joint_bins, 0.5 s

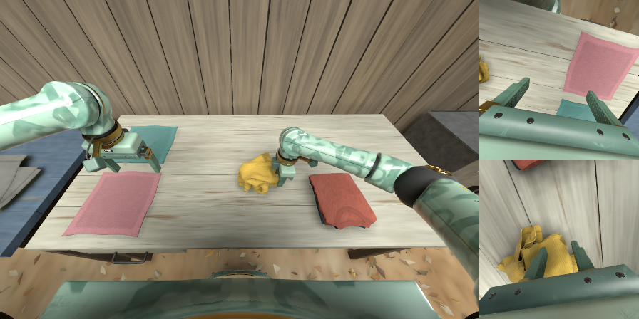R joints 62 33 -77 91 93 -101 0, 471 -159 831, 0 1 -100, -100 3 0, 47. L joints 84 66 -80 122 121 -112 91, 400 298 1001, 1 1 -100, 0 100 1, 110. Torso joints 352. Base. Head 0 52. Camera 136 0 1381, 61 0 -79, 0 -100 0

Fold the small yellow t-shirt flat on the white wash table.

116 120 127 109 110 146 111 109 128 127 128 127 128 128 128 255 128 128 128 128 128 128
